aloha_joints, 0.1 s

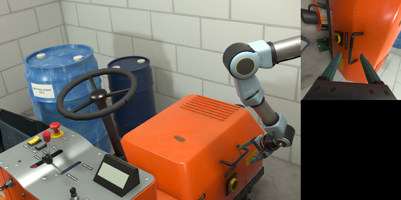R joints -2 91 -1 123 -140 67 -68, 485 -273 116, 38 -59 -72, 52 -50 69, 60. Torso joints 705. Camera 879 999 1060, -1 -89 -45, -99 5 -9
[-0.026, 1.590, -0.017, 2.149, -2.447, 1.162, -1.180, 0.75, 0.705]

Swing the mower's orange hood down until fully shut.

[-0.064, 1.549, 0.019, 2.232, -2.404, 1.200, -1.156, 0.75, 0.705]
